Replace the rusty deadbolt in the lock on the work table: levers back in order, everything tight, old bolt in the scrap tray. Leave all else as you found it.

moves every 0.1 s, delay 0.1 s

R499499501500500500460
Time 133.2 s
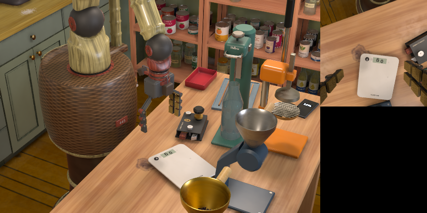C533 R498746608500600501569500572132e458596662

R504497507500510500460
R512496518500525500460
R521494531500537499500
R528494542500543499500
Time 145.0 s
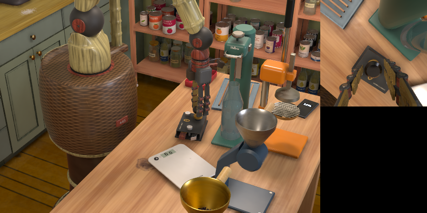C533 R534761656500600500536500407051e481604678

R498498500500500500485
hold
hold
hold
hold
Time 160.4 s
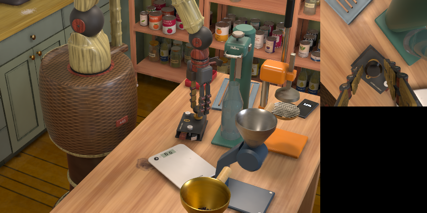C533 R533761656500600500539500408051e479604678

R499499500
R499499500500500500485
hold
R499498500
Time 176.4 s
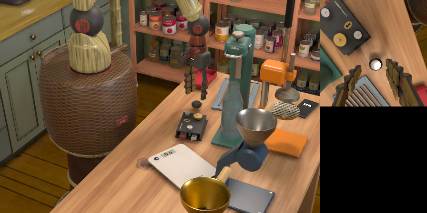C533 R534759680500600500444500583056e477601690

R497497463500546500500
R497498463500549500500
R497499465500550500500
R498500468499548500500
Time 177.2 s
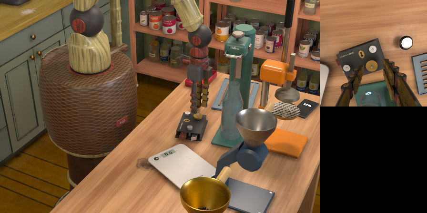C533 R533760656500600500561500580047e479604679

hold
hold
hold
R499507500
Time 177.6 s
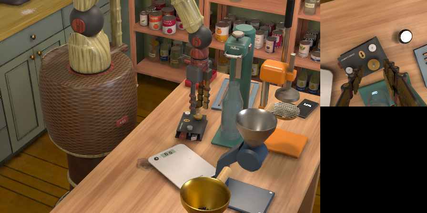C533 R533760656500600500563500578047e479604679

R499516500
R499518500
R499513500
R499505500
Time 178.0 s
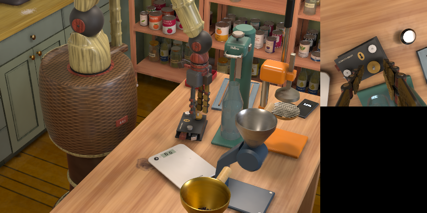C533 R533766656500600500563500578047e483607677

hold
hold
R498498500500500500482
hold
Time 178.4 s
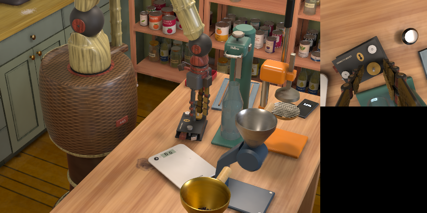C533 R533767656500600500563500578047e483608677

hold
hold
hold
hold
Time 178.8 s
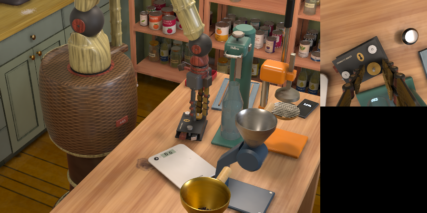C533 R533767656500600500563500578036e483608677

hold
hold
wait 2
R499492500
R499485500
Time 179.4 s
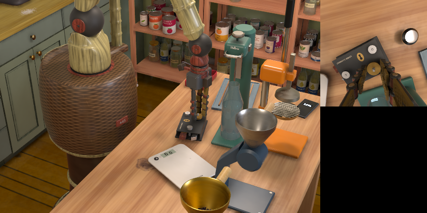C533 R533767656500600500563500578032e483607677

R499479500
R498477502500501500500
R497478513500507500500
R496481527500513500500
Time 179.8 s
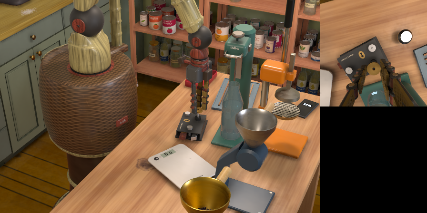C533 R533758657500600500566500575032e477602680

R495487541500520500500
R493493551500524500500
R492497555501528500500
R492498555501530499500
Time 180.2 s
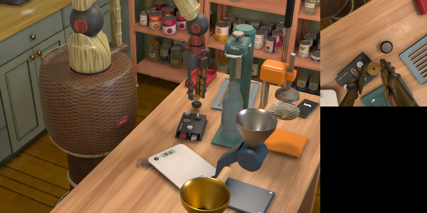C533 R531755677500600499586501551032e473599690

R492500555502532499500
R493504554502533499500
R493515548502533500500
R495526539502532500500
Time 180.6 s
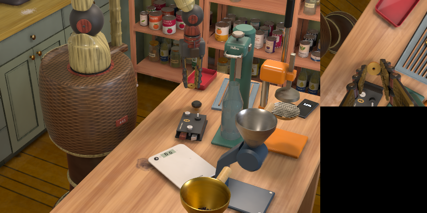C533 R528759700500600499600500502032e473599699

R496533525502530500500
R497535512502528499500
R498532504501525499500
R498526500500520499500
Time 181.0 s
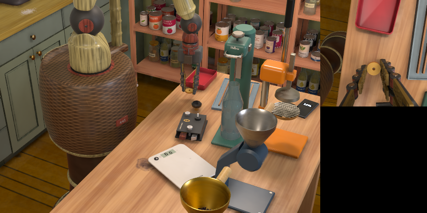C533 R527772705499600500595500469032e484607702

R499518500500512499500
R498513500
R499506500
hold
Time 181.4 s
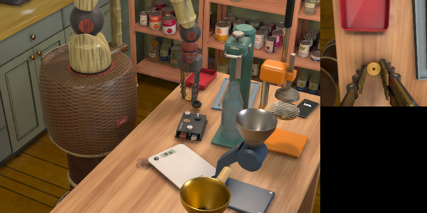C533 R527778705500600500591500459032e488611703

hold
R499499500500500500515
hold
hold
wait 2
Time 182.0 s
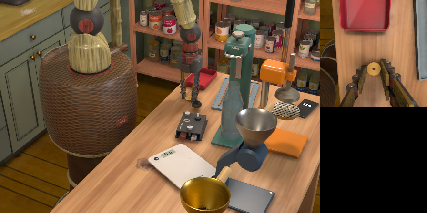C533 R528778705500600500591500459035e488611703

hold
hold
hold
hold
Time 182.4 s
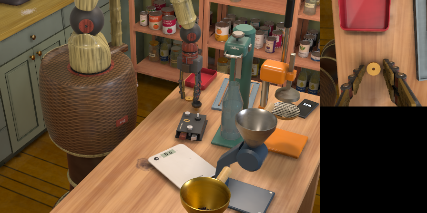C533 R528778705500600500591500459047e488611703

hold
R498492499
R498484499500501500490
R499471496500509500485
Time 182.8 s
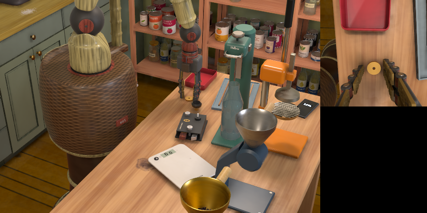C533 R527775705500600500591500458047e486609702

R498463489500519500500
R497462473500529500500
R495470458500536500500
R494483446500542500500
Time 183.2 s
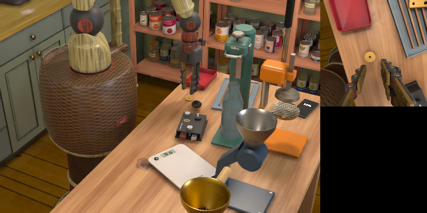C533 R526762695500600500570500429032e475601697

R495493441500545500500
R493499440500545501500
R493502443499543501500
R494507454499540500500
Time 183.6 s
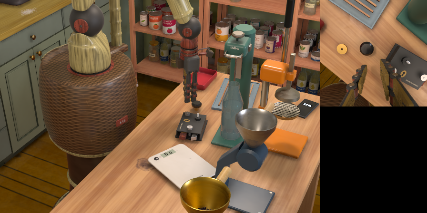C533 R525761672500600501516501401032e474601686

R495510467499535500500
R497508482499522500500
hold
hold
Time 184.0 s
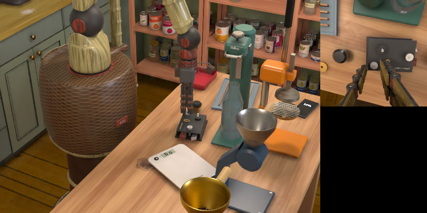C533 R524764663500600501483501401032e476603681

R498499500
hold
hold
hold
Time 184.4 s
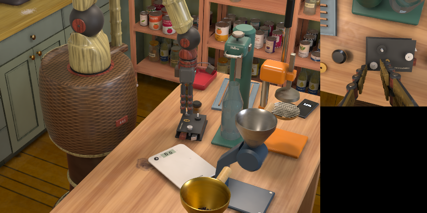C533 R524764663500600500484500401032e476603681

R498499499
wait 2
R499498500
hold
R499501500
R499508500
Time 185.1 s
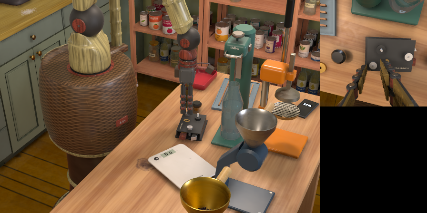C533 R523764662500600500484500401032e476603681

R499511501
R499510501
R499506500
hold
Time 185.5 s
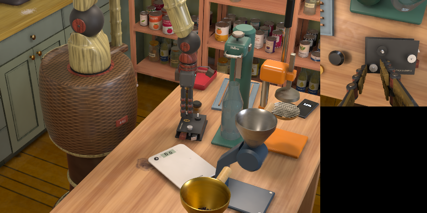C533 R524769663500600500484500401032e479606680

hold
hold
R499498500500500500480
hold
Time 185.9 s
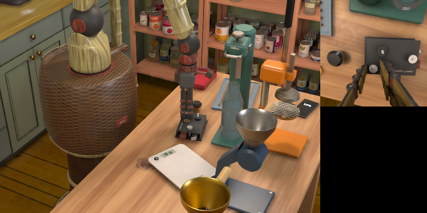C533 R524769663500600500484500401032e480606680

hold
hold
hold
hold
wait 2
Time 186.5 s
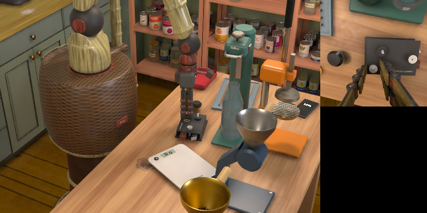C533 R524769663500600500484500401031e480606680

hold
hold
hold
hold
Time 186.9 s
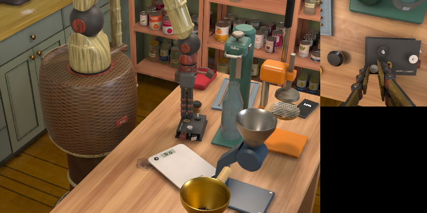C533 R524769663500600500484500401018e480606680

R498499500499500500493
hold
hold
R498498500500500500500
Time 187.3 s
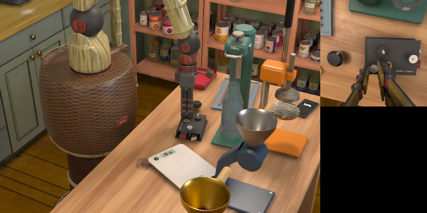C533 R524769663500600500484500401018e480606680

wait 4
R499499500500496500500
R499500500500491500500
R499500500500484500500
R499501500500479500500
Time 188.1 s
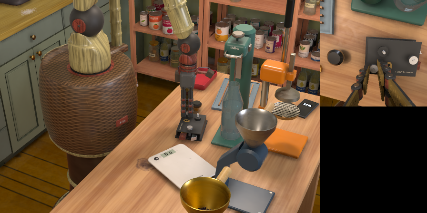C533 R524769663500600500491500400018e480606680

R499501500500480500500
R499501500500483500500
R499501500500484500500
R499501500500484500500
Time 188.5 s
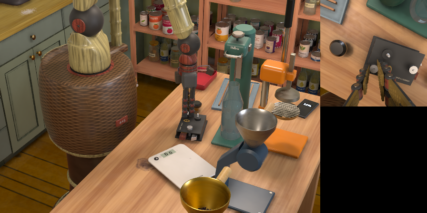C533 R524769663500600500517500402018e480606680

R499501500500485500500
R499501500500482500500
R499500500500468500500
R499500500500452500500
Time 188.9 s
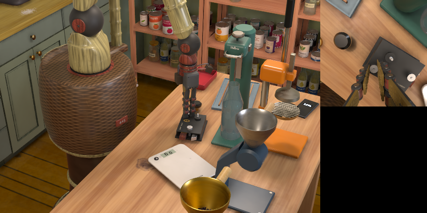C533 R523769663500600500541500409018e480606680

R499499500500442500500
R499499500500440500500
R499498500500441500500
R499498501500442500500
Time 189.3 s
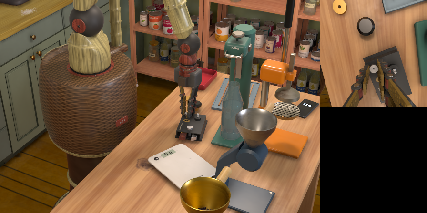C533 R523769662500600500594500466018e480606680

R499498501500442500500
R499498501500442500500
R499498500500442500500
R498498500499442500500
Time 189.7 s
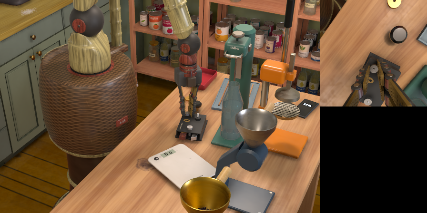C533 R524769663500600500589500545018e480606680

R498498500499442500500
R498498500500442500500
R498498500500443500500
R498498500500443500500
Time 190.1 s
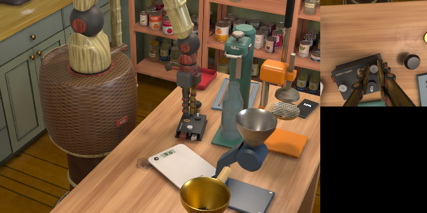C533 R524769663500600500529500596018e479606680

R499498500499442500500
R499498500499442500500
R499498500499442500500
R498498500499442500500
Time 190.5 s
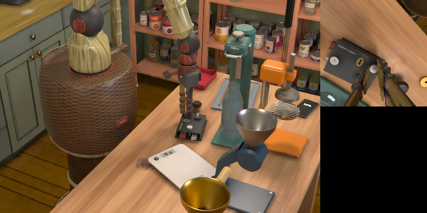C533 R524769663500600501451500587018e479606680

R498498500499442500500
R498498499499442500500
R499498499499442500500
R499498499499443500500
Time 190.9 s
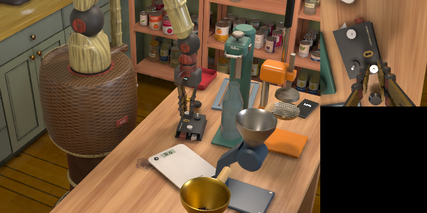C533 R523769663500600500403500524018e479606680

R499498500499443500500
R499498500500442500500
R499498500500442500500
R499498500499446500500
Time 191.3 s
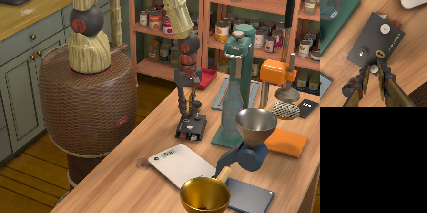C533 R523769663500600501416500446018e480606680

R499498499499465500500
R500498499500486500500
hold
hold
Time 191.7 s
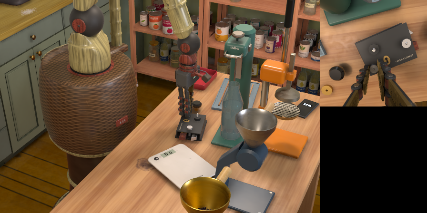C533 R524769663499600500445500417018e480606680

R498499500500500499500
R498499500500500499511
hold
R498498500500500500500
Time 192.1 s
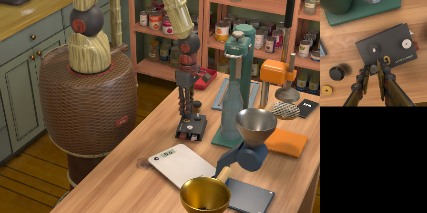C533 R524769663500600500445500417018e479606680

hold
hold
R499499501
R499499500500504500500
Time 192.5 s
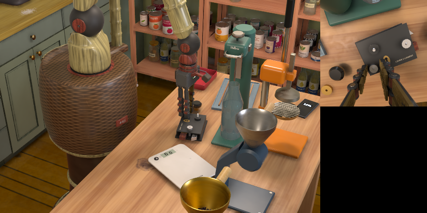C533 R523769663500600500445500417029e479606680

R499499500500523500500
R499498500500545500500
R498498500500557500500
R498498500500559499500
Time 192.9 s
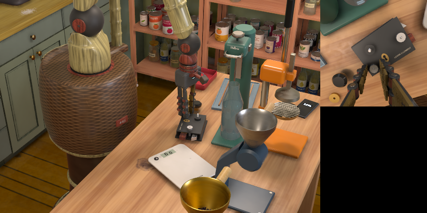C533 R524769663500600500416500446029e480606680

R498499500500559499500
R499499500500559500500
R499499500501560500500
R499498500501560500500
